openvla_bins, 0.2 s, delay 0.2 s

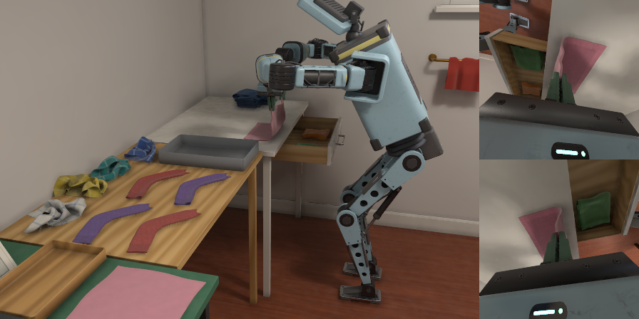R 213 -309 2366, -2 97 26, 96 9 -28, 3. L 147 -235 2152, 11 80 60, -96 -8 28, 3. Base. Camera 1489, -2 -93 -36

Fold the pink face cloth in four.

118 133 133 126 131 118 6 116 133 132 125 130 118 0 128 128 128
